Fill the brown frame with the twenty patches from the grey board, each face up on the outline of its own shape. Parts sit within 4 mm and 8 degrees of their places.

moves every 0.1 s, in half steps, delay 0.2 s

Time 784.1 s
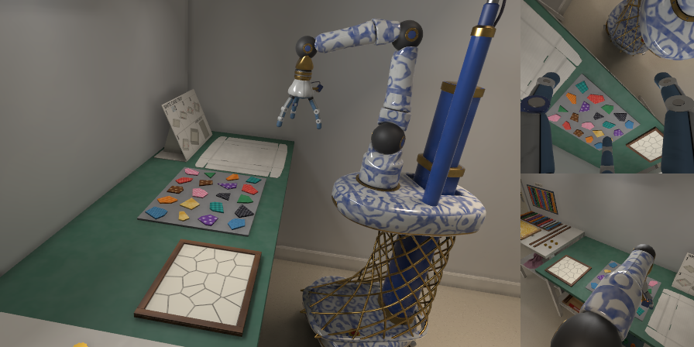C523 R541581560500600500509500400142t500418647i571541647m429541647e620502556

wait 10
R498500504500502500500t500506500i495497500m505497500
R497500513500504500500t500512500i490494500m510494500
R493500529500512500500t500511500i490494500m510494500
R490500545500518500500t500509499i491495499m509495499
R489500556500522500500t500506500i491495500m509495500
R491500557500522500500t500505500i490495500m510495500
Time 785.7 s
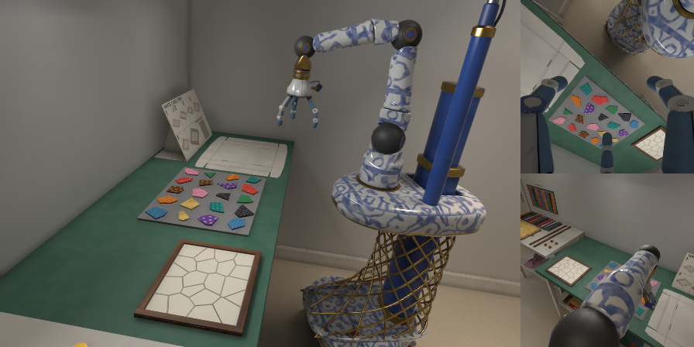C523 R540581565500600500503500400124t500430647i560535647m440535647e619502554

R494500549500518500500t500506500i490494500m510494500
R497500537502514499500t500507500i490494500m510494500
R499498524502508499500t500508500i490494500m510494500
R499500511501504502500t500508500i490494499m510494499
Rt500508500i490494495m510494495
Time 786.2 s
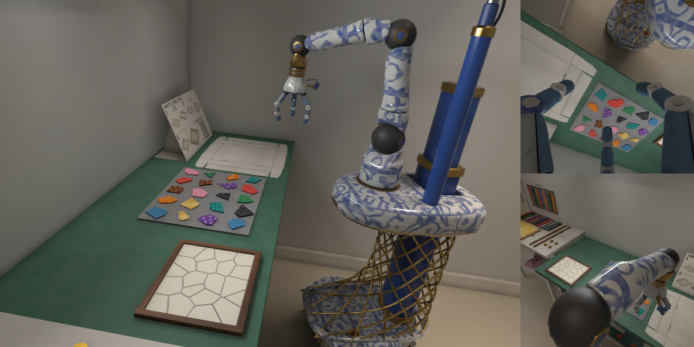C523 R538581578501600500486500401095t500440647i546527647m454527647e612501548

R500500500500500500500t500508500i490494491m510494491
Rt500508500i490494487m510494487
Rt500510496i496498494m504498494
Rt500512492i497498495m503498495
Rt500512489
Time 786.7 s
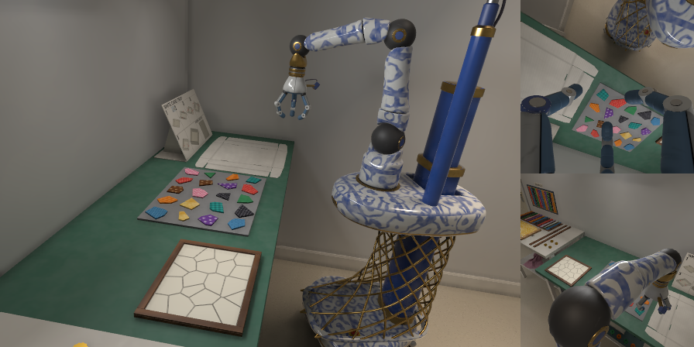C523 R538581579500600500485500401061t500453647i530517636m470517636e611502547

Rt500510492i498499499m502499499
Rt500510498i490495495m510495495
R500496500t500498501i500500499m500500499
R500484500t500499497e499486498
R500468500t500498497e499468498
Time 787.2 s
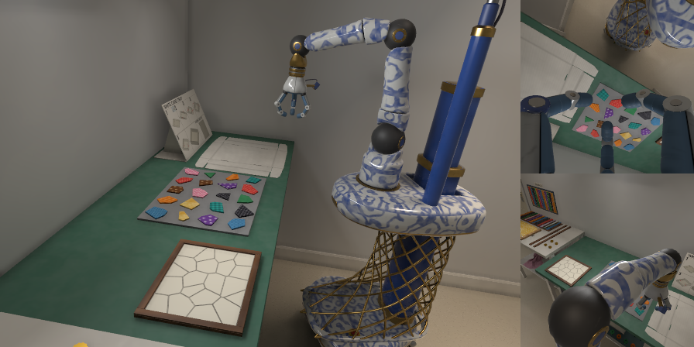C523 R538581579500600500485500401041t500470636i524514632m476514632e611502547

R500458500i502501501m498501501e500458500
R501454502t500500498e501458502
R500456500e501460502
R500468500t500500499e496460498
R500486500e496476498
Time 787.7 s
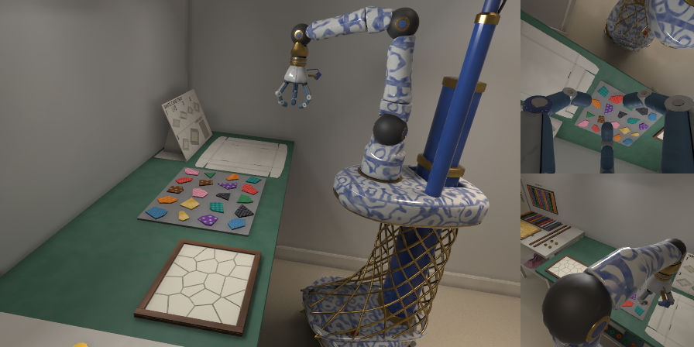C523 R538571579500600500485500401048t500468633i528516633m472516633e611493548

hold
hold
hold
hold
B501501500
B506505500
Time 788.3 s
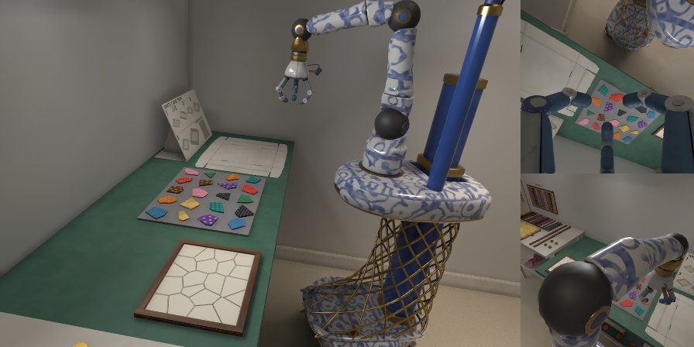C523 R538568579500600500485500401048t500468633i528516633m472516633e611488547

B514511500
B522517500
B529522500
B534526500
B538529499
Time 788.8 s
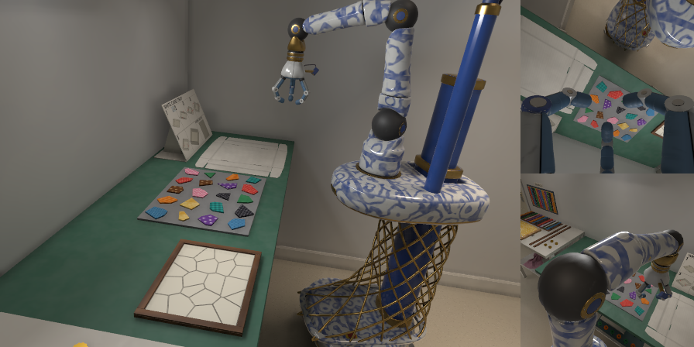C523 R533568574500600500485500401048t500468633i528516633m472516633e606488542

B542532499
B543533500
B543533500
B542532500
B539530499
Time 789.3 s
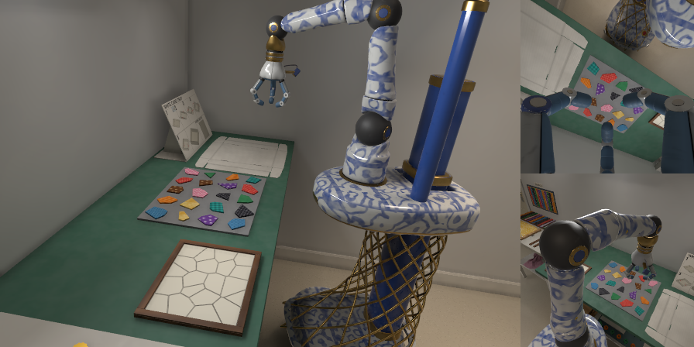C523 R513568555500600500485500401048t500468633i528516633m472516633e586488524

B535527499
B530523500
B523518500
B516512500
B509506500
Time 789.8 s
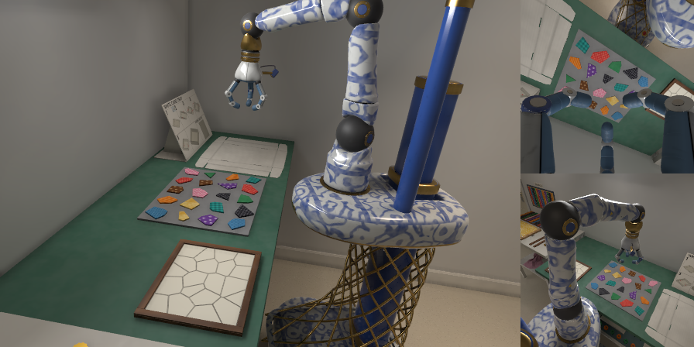C523 R494568538500600500485500401048t500468633i528516633m472516633e567488506

hold
hold
hold
hold
hold
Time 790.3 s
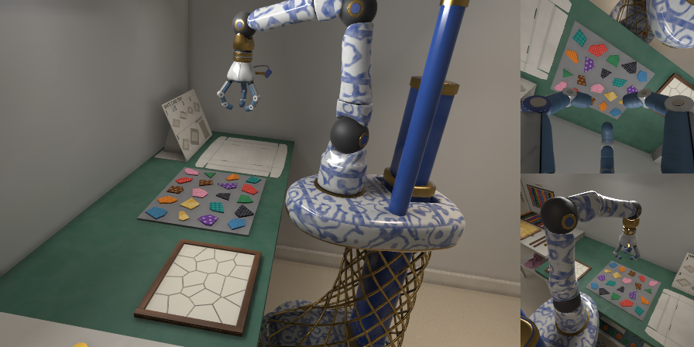C523 R490568534500600500485500401048t500468633i528516633m472516633e562488503

hold
R498504501
R495510504
R485524510500502500500
R477540516500504500500
